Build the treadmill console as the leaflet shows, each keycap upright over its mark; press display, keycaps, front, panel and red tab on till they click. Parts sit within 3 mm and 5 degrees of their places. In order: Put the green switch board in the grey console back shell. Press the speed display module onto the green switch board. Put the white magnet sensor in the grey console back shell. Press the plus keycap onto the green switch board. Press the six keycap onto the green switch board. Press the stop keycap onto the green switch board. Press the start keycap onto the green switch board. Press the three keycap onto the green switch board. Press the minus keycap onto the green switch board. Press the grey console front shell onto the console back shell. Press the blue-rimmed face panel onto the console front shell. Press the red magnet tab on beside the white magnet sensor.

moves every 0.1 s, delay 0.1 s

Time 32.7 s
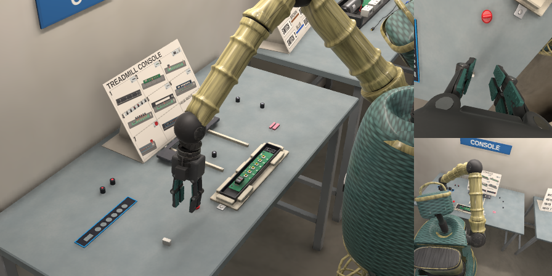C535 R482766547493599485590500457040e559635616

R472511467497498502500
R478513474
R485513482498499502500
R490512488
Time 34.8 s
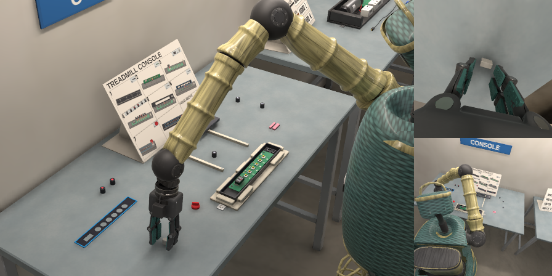C535 R470784534491598481591500458040e545651606

hold
hold
R500500500500500500460
hold
hold
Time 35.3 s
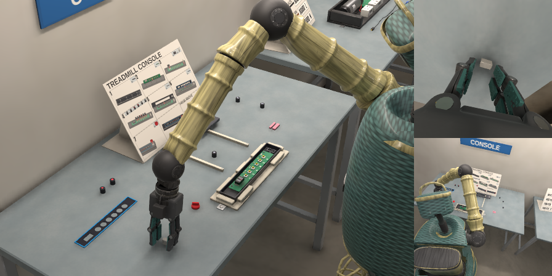C535 R470785534491598481591500458037e544651606

hold
hold
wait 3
R500497500
R501493501500500499500
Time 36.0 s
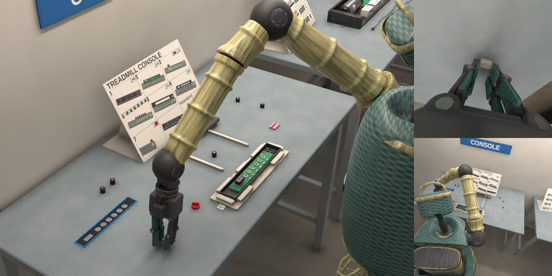C535 R470785534491598481591500458023e544651606

R503485503
R505479507
R512474515500501500500
R519471524
